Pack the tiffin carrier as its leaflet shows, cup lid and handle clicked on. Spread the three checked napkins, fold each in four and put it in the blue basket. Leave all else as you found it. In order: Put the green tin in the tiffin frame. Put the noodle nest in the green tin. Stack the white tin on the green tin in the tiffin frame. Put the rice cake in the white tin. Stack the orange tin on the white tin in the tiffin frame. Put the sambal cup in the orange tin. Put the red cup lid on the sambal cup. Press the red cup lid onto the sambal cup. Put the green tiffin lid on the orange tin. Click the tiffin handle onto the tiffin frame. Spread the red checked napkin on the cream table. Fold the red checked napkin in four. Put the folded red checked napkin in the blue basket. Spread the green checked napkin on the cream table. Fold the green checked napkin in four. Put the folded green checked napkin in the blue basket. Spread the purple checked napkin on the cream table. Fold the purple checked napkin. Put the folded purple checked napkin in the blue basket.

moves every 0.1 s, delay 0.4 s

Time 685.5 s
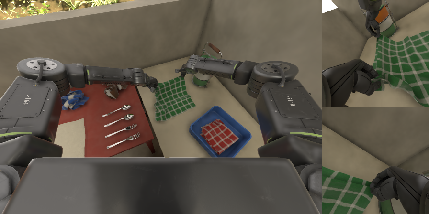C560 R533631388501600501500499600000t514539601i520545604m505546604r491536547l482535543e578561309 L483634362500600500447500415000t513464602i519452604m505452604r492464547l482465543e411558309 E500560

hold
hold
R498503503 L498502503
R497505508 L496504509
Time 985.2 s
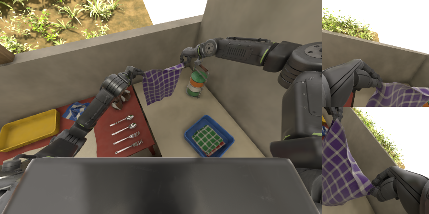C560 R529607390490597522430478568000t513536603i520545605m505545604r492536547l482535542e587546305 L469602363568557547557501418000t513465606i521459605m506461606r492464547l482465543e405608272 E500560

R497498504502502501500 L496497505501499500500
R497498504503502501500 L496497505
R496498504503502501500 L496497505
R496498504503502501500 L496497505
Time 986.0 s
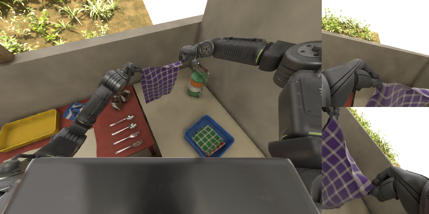C560 R527606394488596527434472570000t513536603i520545605m505545604r492536547l482535542e584546306 L466601367567556548558501419000t513465606i521459605m506461606r492464547l482465543e405607274 E500560

R497499505502501502500 L497498505
R497499505502501501500 L497498505
R496498504503502501500 L496498505
R496498504 L496498505500500499500
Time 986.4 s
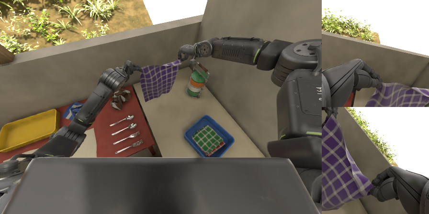C560 R526605396487595529436470570000t513536603i520545605m505545604r492536547l482535542e583547307 L465600369567556549558500419000t513465606i521459605m506461606r492464547l482465543e405607275 E500560

R497498504503502502500 L496498505
R497498504 L497498505
R497499504502501502500 L497498505501499500500
R497499504502501502500 L497498505
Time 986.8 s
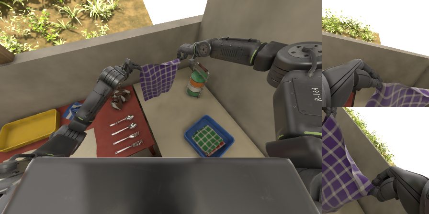C560 R525605398486594531437467571000t513536603i520545605m505545604r492536547l482535542e581547308 L464600371567556549559500419000t513465606i521459605m506461606r492464547l482465543e405606276 E500560

R496498504502501502500 L496498505
R496498504502501502500 L496497505
R496498504503501501500 L496497505
R497498504503502501500 L496498505
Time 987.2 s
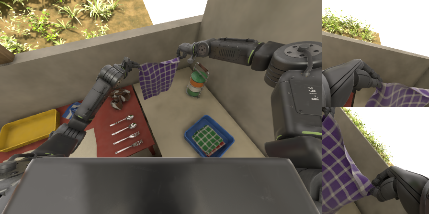C560 R524605400485593534439464571000t513536603i520545605m505545604r492536547l482535542e580549308 L463599374567555549559500419000t513465606i521459605m506461606r492464547l482465543e405605277 E500560

R497498504 L497498505
R497498504502502502500 L497498505500499499500
R496499504502501502500 L497498505
R497499504502501502500 L496498505
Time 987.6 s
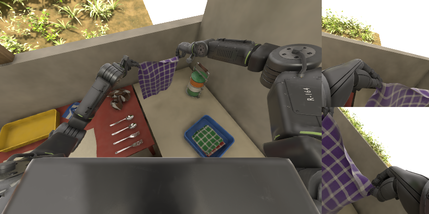C560 R523605403483592536441461570000t513536603i520545605m505545604r492536547l482535542e579550309 L462599376567555550559501419000t513465606i521459605m506461606r492464547l482465543e405605278 E500560

R497498504502501502500 L497498505
R497498504503502502500 L496497505e498495506
R496498503 L497498505
R496498503503501501500 L496498505
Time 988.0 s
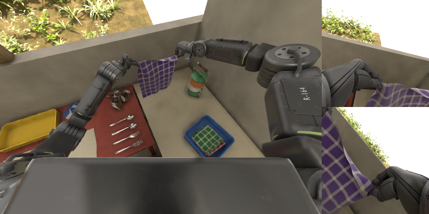C560 R522605405482591539442459571000t513536603i520545605m505545604r492536547l482535542e577551310 L461599378567555550560500420000t513465606i521459605m506461606r492464547l482465543e406604279 E500560

R496498503502501501500 L496498505
R497498504502502502500 L496497505501500500500
R497498504502502502500 L497498505
R497498504502501502500 L497498505
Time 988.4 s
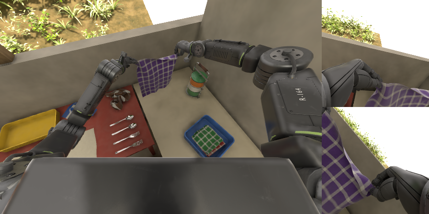C560 R520604407481589541444456570000t513536603i520545605m505545604r492536547l482535542e575552310 L460598380567555550560500420000t513465606i521459605m506461606r492464547l482465543e405603280 E500560

R496498503503501502500 L497498505500499499500
R496499503 L497498505
R496498504503502501500 L497498505
R497498504502502501500 L497497505
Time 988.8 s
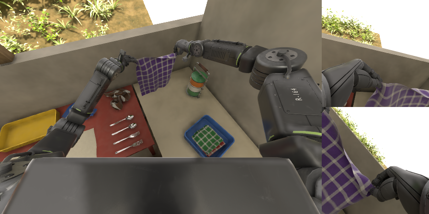C560 R520604409480588543446453570000t513536603i520545605m505545604r492536547l482535542e574554311 L458597382567554550560500420000t513465606i521459605m506461606r492464547l482465543e405602281 E500560

R497498503503502502500 L496497505
R496498503 L496498505
R496498503502501502500 L496498505501499500500
R497498503502501502500 L497498505
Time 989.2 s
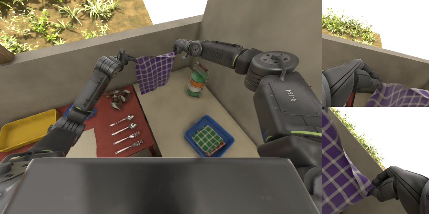C560 R518603412479586546448450570000t513536603i520545605m505545604r492536547l482535542e571556312 L457597385567554551560500420000t513465606i521459605m506461606r492464547l482465543e405601282 E500560

R497499503502501502500 L497498505
R497498503503501502500 L497498505
R496498503503501501500 L497497505
R497498503503502501500 L497497505
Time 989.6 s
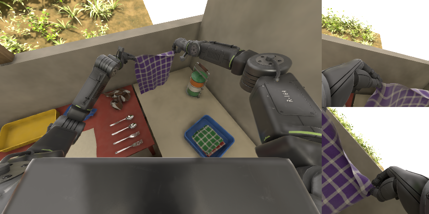C560 R517603414478585548450448569000t513536603i520545605m505545604r492536547l482535542e570559312 L456596387567554551561500420000t513465606i521459605m506461606r492464547l482465543e406601283 E500560

R497498503502502501500 L497498505
R497497503502502502500 L497498504
R496497503502501502500 L497498504
R497498502502501502500 L497498504
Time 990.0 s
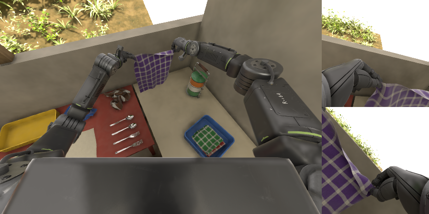C560 R516603416477583551452445568000t513536603i520545605m505545604r492536547l482535542e567562312 L455596389567553552561500421000t513465606i521459605m506461606r492464547l482465543e406600285 E500560

R498499500 L498498503
hold
hold
hold
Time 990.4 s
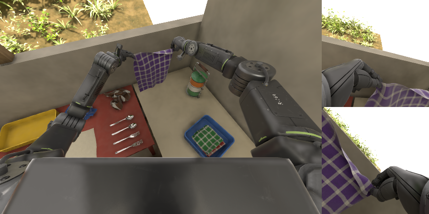C560 R515603418477582553454443568000t513536603i520545605m505545604r492536547l482535542e564565312 L454596391567554552561500421000t513465606i521459605m506461606r492464547l482465543e406599286 E500560

hold
hold
hold
L501499498
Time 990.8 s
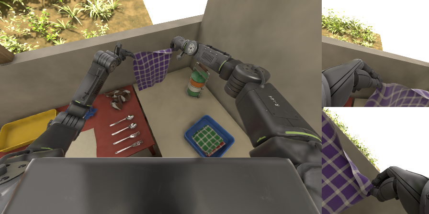C560 R515603419476581553455442568000t513536603i520545605m505545604r492536547l482535542e563566312 L453595392567553552561500421000t513465606i521459605m506461606r492464547l482465543e406599286 E500560

hold
hold
L501499499
hold
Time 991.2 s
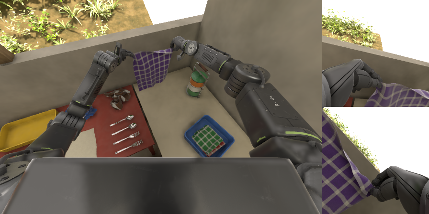C560 R515603419476581554455442568000t513536603i520545605m505545604r492536547l482535542e563566312 L453595392567553552561500421000t513465606i521459605m506461606r492464547l482465543e406599286 E500560

hold
hold
hold
R500500497 L501501498
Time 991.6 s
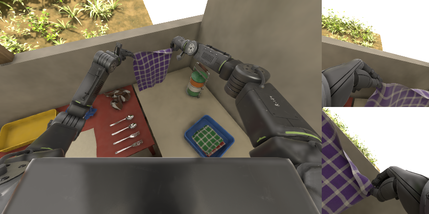C560 R515603419476581554455442568000t513536603i520545605m505545604r492536547l482535542e563566312 L454595392567553552561500421000t513465606i521459605m506461606r492464547l482465543e406599286 E500560

R500505497e498506501 L501507498e500506501
R500514496e498514501 L500515498e500514501
R500523497e497524500 L500524499e500522501
R500530497e495533499 L500531499e502527500
R500530497e496533499 L501530499e502528500
R500528497e497531500 L501528499e502527501
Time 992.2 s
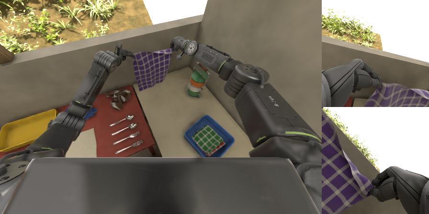C560 R515603419476581554455442568000t513536603i520545605m505545604r492536547l482535542e563567312 L454596392567553552561500421000t513465606i521459605m506461606r492464547l482465543e406599286 E500560

R500526496e498530500 L500526499e501527501
R500525496e498529500 L500526498e501527501
R500522496e499526500 L500523498e501526502
R500516497e501518501 L500516498e500521503
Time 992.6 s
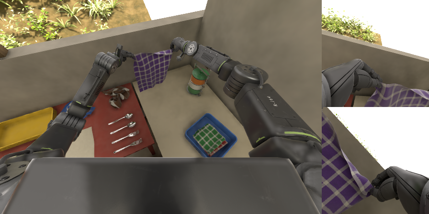C560 R515604419476581554455442568000t513536603i520545605m505545604r492536547l482535542e563568312 L454597392567553552561500421000t513465606i521459605m506461606r492464547l482465543e406600286 E500560

Re500510501 Le500512503
hold
L501499499
hold
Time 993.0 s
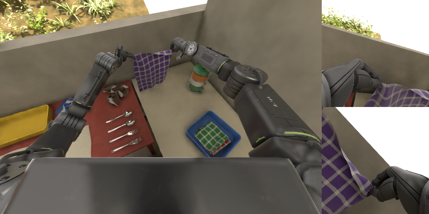C560 R515604419476581554455442568000t513536603i520545605m505545604r492536547l482535542e563568312 L454597392567553552561500421000t513465606i521459605m506461606r492464547l482465543e406600286 E500560

hold
hold
R502501492499500499500 L503503494
R504504487498500498500 L505507489499500501500
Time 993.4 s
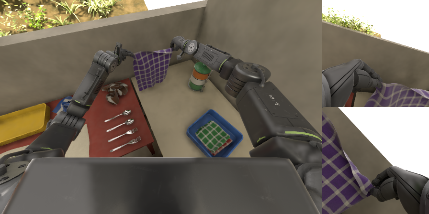C560 R515603419476581554455442568000t513536603i520545605m505545604r492536547l482535542e563565312 L454595392567553552561500421000t513465606i521459605m506461606r492464547l482465543e406598286 E500560

R507507483497500498500 L507509485499501501500
R507509481496500498500 L508509484498501502500
R507510482496500499500 L508510484
R506510484496501499500 L507511486498502502500
